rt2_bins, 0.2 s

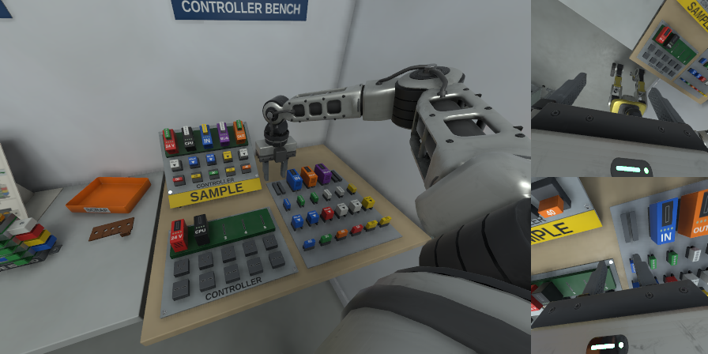R 484 -355 104, 0 1 -100, -31 -95 -1, 46. L 364 174 472, 0 0 -100, 0 -100 0, 110. Base. Head -36 38. Camera 110 -50 477, 64 -46 -62, -58 -81 0

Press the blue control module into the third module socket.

0 130 93 126 128 128 128 148 128 128 128 128 128 128 0 128 128 128 128 128
